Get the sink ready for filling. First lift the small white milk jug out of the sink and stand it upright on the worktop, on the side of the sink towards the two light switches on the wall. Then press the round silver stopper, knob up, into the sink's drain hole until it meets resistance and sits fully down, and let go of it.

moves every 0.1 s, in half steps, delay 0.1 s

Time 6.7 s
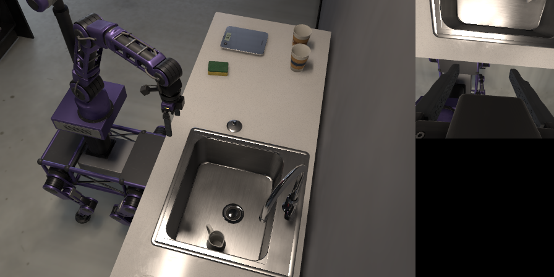C556 R477774452501600500475500403080e408720507

hold
R506508494504498498500
R514522486508496494500
R525540475514492488500
R531552467521490485500
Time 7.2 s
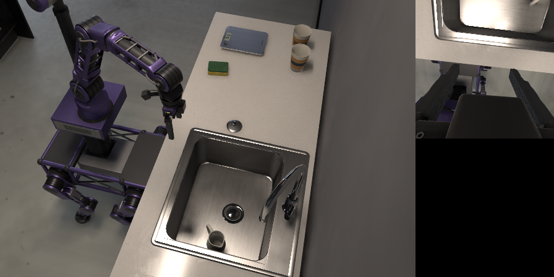C556 R480780448506600508480509402080e411721503

R539560461525488483500
R543564459527486481500
R543566457527486481500
R541566457527488481500
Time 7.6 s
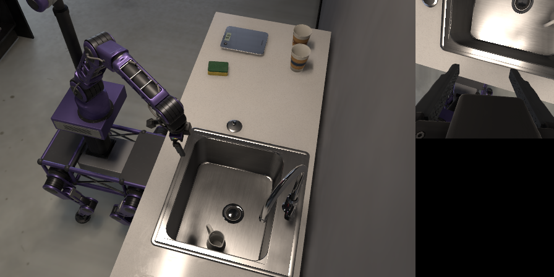C556 R488792440515595526490527404080e420730489

R539562459525488481500
R535556461523488483500
R531546469518490487500
R523534479514494490500
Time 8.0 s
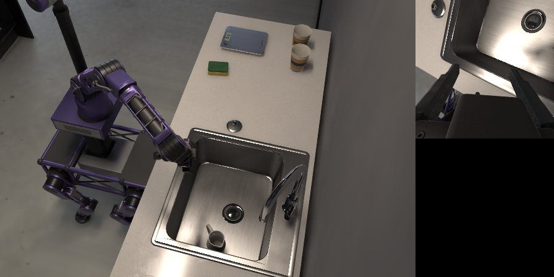C556 R496804432523587543503544410080e426744473

R512518490508496492500
R504508496
hold
hold
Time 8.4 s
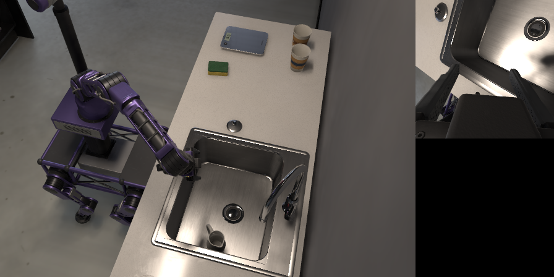C556 R498806431525585547506547412080e427748469

R504506492496508502500
R511514484492516502500
R515522474490524500500
R517528469488530500500
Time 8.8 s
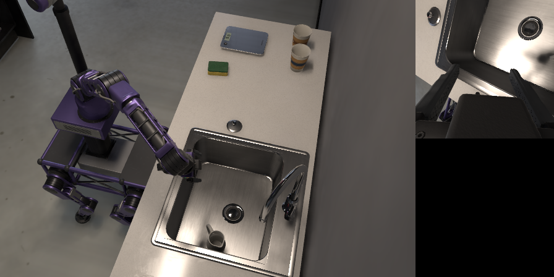C556 R500809428529587540496543410080e427747471

R519532465484534501500
R521534465484534501500
R521534463484534501500
R521532463484536499500
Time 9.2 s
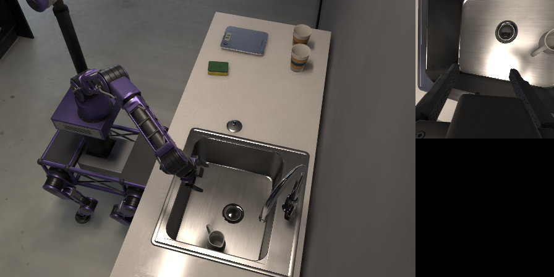C556 R505817419537591520470532410080e428744474

R519530465484536499500
R517532463484534501500
R517534463484534501500
R519532465484534501500
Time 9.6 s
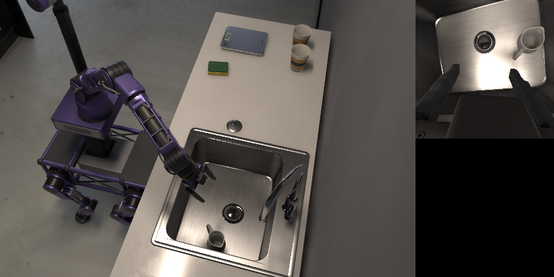C556 R508823412539592502450523416080e431744478

R517530463484536501500
R517532463484536501500
R517530463484534499500
R517530465484534499500
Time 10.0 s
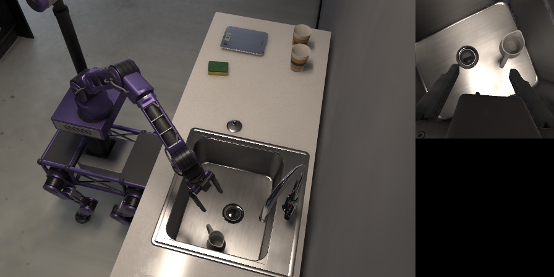C556 R512829404537591482430514430080e437746482

R515532463484534501500
R515530463484534501500
R513530462484536501500
R513532466484536501500
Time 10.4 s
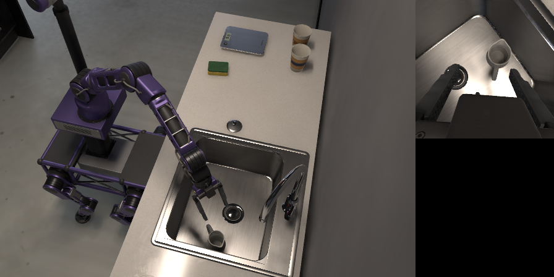C556 R516836396529588463414507449080e446753486

R509534468484534501500
R507536470484534499500
R503538474484534499500
R501540478484536501500
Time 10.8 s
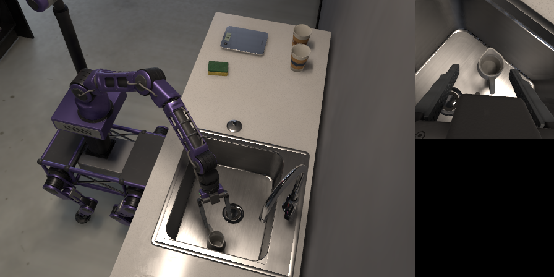C556 R517844390517583447404502472080e456765491

R499540480484534501500
R497538482486530500500
R496528488488522500500
R496520492492516500500
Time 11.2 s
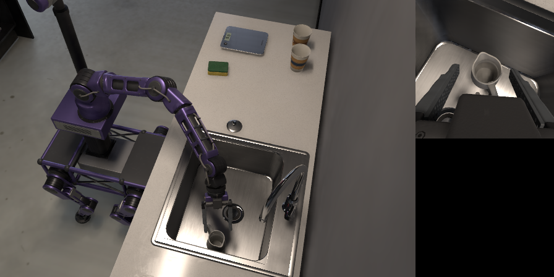C556 R517852387505578437400500493080e463779495

hold
hold
hold
hold
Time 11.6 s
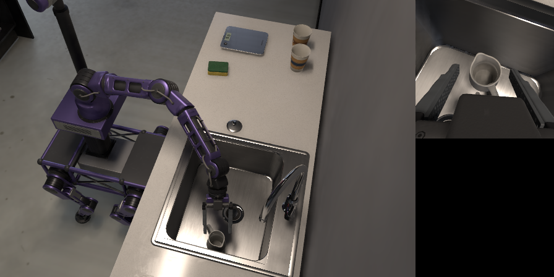C556 R517853386503577436400500497080e464782495

R500518494
R498536486
R497548482
R497546482
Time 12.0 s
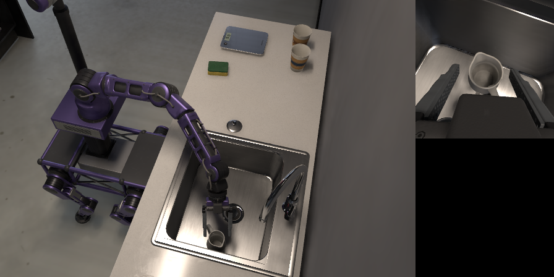C556 R516859384502577436400500497080e464786492

R499542482
R500534486
R498520492
hold
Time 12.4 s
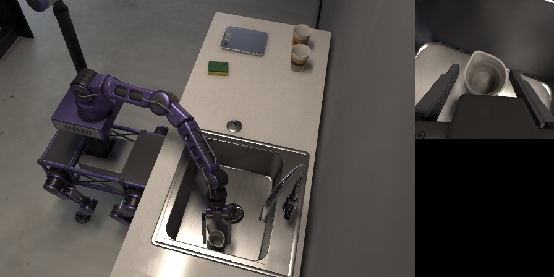C556 R516866381503577436400500497080e464792489

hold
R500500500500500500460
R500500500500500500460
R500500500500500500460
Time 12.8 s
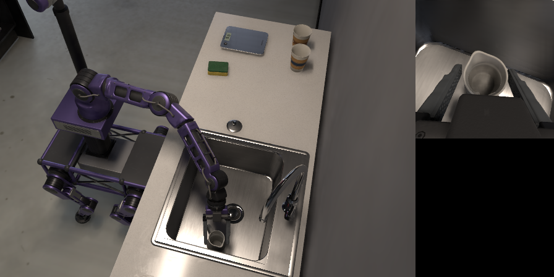C556 R516866381503577436400501497062e464792489

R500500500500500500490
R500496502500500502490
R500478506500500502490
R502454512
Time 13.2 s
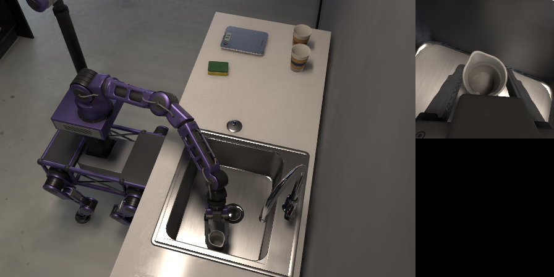C556 R516865381502577436400500497062e464791489

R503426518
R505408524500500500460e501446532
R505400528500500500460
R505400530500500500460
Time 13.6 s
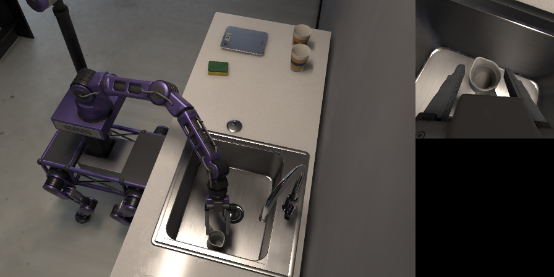C556 R517844387503577436400500496051e464779496

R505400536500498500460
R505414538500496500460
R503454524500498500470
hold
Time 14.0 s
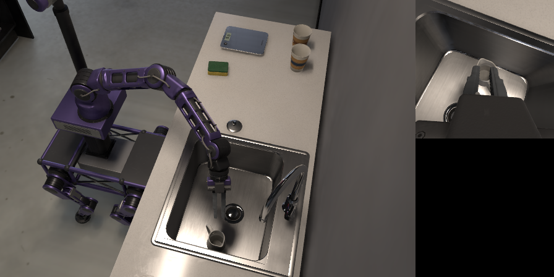C556 R518830393504577436400500494000e462768502

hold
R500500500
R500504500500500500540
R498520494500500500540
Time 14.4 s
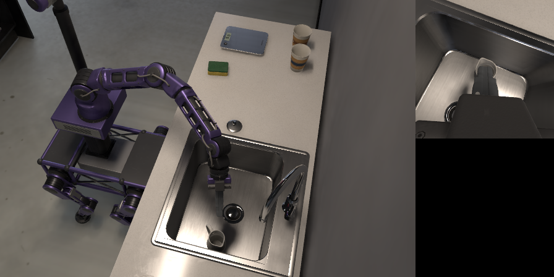C556 R518830393504576436400500495003e462769502

R496540490502500500540
R495562482504502500540
R495576478504502500540
R495584476502502500534
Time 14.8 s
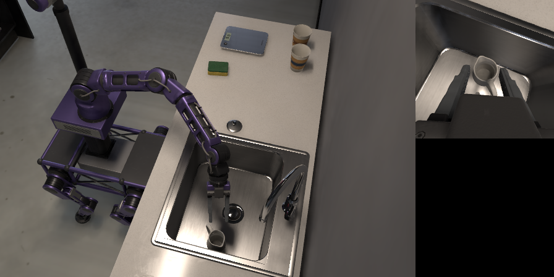C556 R517842390503578437400500496061e463775498

R495576478502502500500
R497558484
R496540488502500500500
R498520496
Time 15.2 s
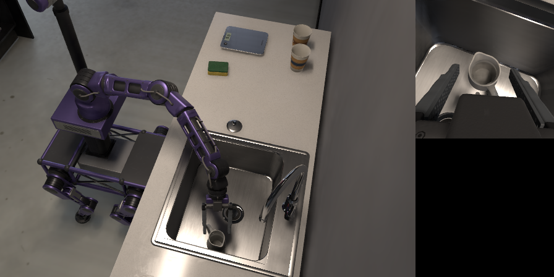C556 R516855386502579438400500497080e464783493

hold
hold
hold
R500514494
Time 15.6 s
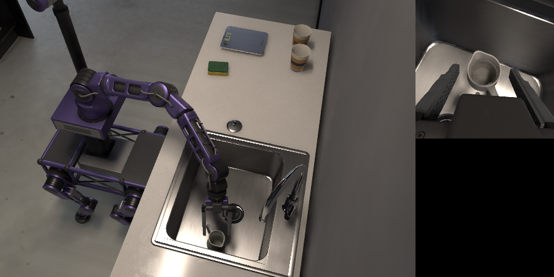C556 R516856386502579439400500496080e464783493

R500528488
R501538482
R503536484
R500534486
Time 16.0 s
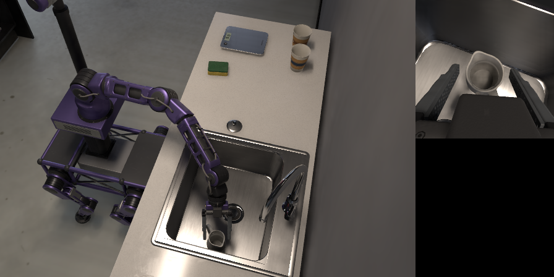C556 R516863383502579439400500497080e463789489

R500526490
R500514492
hold
hold
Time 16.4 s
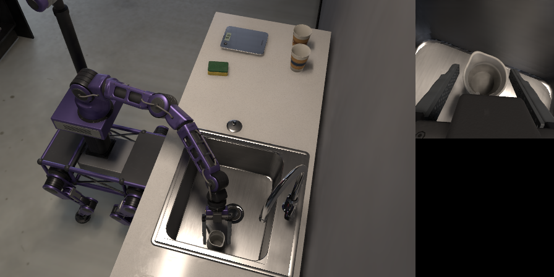C556 R516866381502579439400500497080e463792487

hold
R500500502500500500460
R500500502500500500460
R500500500500500500460
R500500500500500500460
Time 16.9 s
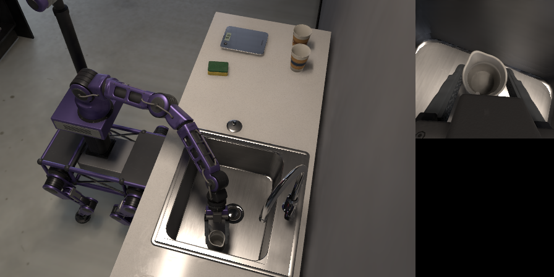C556 R516866381502579439400500497061e463792487

R500500500500500500490
R500500500500500500490
R500488502500500500490
R502468508
R504440514
R505414520
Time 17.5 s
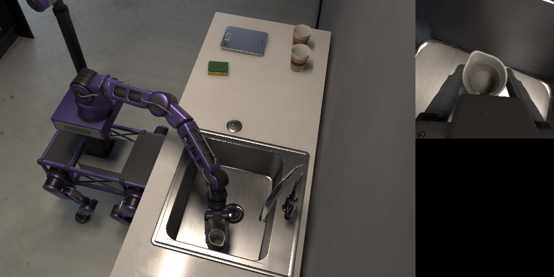C556 R516862382502579439400500496061e463787489

R503400526
R505394530
R505396534
R507400540500496500500e493442542
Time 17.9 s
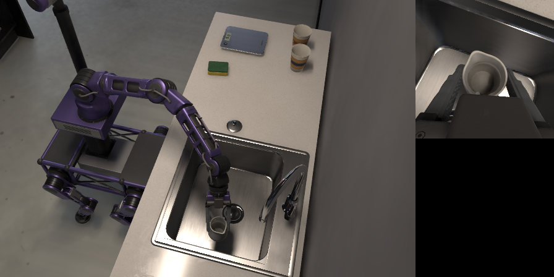C556 R517839389502579439400500496061e462774496

R506406552500492500500
R506414566500488500500
R507426578500484500500
R509442588500482500500
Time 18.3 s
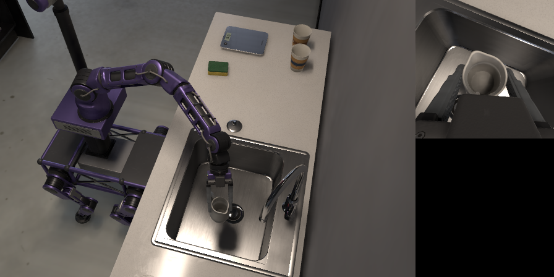C556 R519822400507579439401501489061e458759509

R511458596500478502500
R510470604500474502500
R510482606500474500500
R508492608500472500500
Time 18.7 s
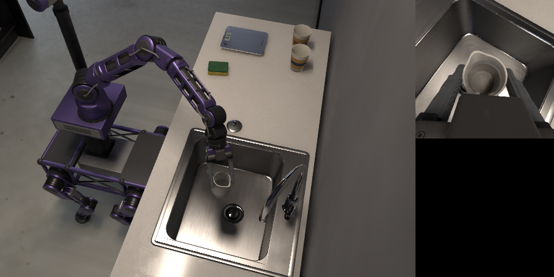C556 R521814424519579441405500470061e450745524

R510498610502472500500
R510498610502472500500
R510498608500472500500
R508498610500472500500
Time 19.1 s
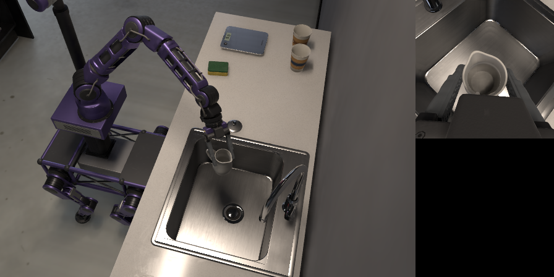C556 R523814448531579447413500450061e439736536

R508498610500472500500
R508500608500470502500
R508500610502470502500
R510498612502472500500
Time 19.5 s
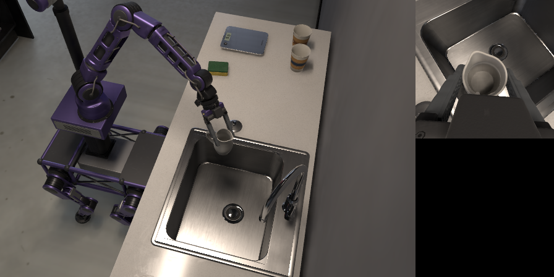C556 R524814469540579453424500435061e429729542

R510498610500472500500
R508500610500472500500e461486525
R506500610500470500500e463488521
R508498612500470500500
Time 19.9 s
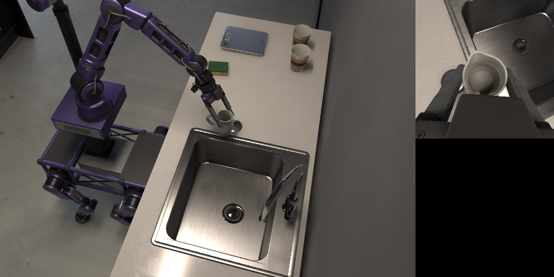C556 R526814493549579463440500420061e420726547

R508498612500472500500
R508500612502472500500
R508498610502472500500
R506498602500472500500
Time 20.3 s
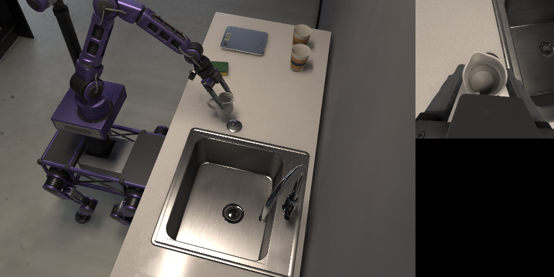C556 R527814517556579474458500409061e414724550

R505508586500476500500
R504526562500484500500
R503538538500490500500
R499540516
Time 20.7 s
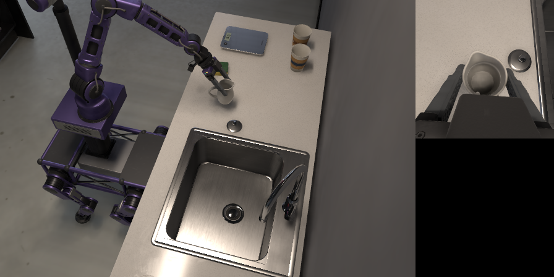C556 R528818534559579483473500404061e414725552

R498534500
R500526500
R500516500
hold
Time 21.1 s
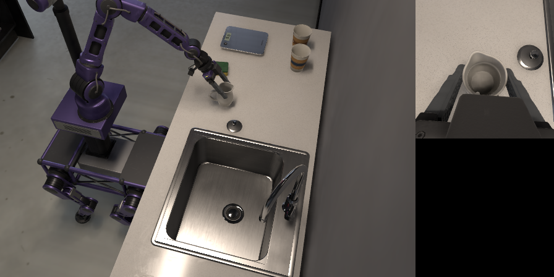C556 R528824535559579484473500404061e417726553

hold
R498502500
hold
R498504500500500502519
hold
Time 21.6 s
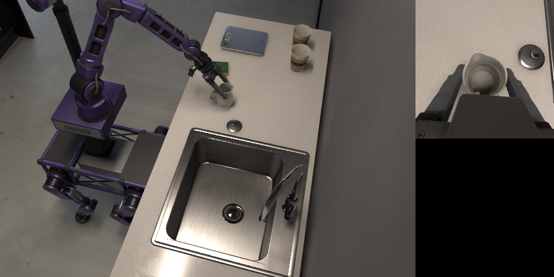C556 R528824534560579484473500404061e417726553

hold
hold
hold
hold
R492478502
